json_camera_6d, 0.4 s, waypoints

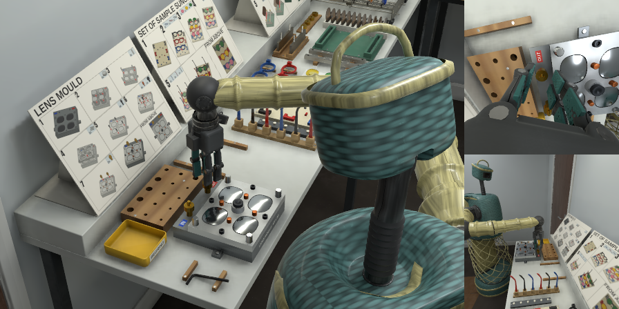R -64 45 1661, 0 81 59, 61 46 -64, 35. Base. Camera 1115, -1 -81 -59
{"arm": {"position": [-0.064, 0.045, 1.661], "rotation": [0.789, -0.361, 0.497, 0.614, 0.462, -0.640], "gripper": 0.035}, "base": [0.000, 0.000, 0.000]}

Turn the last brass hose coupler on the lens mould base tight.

{"arm": {"position": [-0.038, -0.014, 1.603], "rotation": [0.790, -0.361, 0.496, 0.613, 0.460, -0.642], "gripper": 0.075}, "base": [0.000, 0.000, 0.001]}
